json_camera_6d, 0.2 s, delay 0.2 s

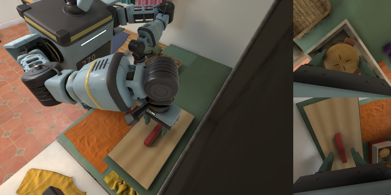R 30 91 468, -1 63 78, -79 -48 38, 54. L -12 -151 965, 21 61 76, 5 77 -63, 89. Base. Camera 817, 1 -63 -78
{"right": {"position": [0.030, 0.091, 0.468], "rotation": [-0.612, 0.613, -0.500, -0.791, -0.480, 0.379], "gripper": 0.054}, "left": {"position": [-0.012, -0.151, 0.965], "rotation": [0.977, -0.168, -0.130, 0.049, 0.774, -0.631], "gripper": 0.089}, "base": [0.000, 0.000, 0.000]}

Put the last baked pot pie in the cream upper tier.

{"right": {"position": [0.031, 0.109, 0.485], "rotation": [-0.612, 0.609, -0.505, -0.791, -0.480, 0.379], "gripper": 0.054}, "left": {"position": [-0.012, -0.128, 0.993], "rotation": [0.977, -0.168, -0.130, 0.049, 0.774, -0.632], "gripper": 0.086}, "base": [0.000, 0.000, 0.000]}
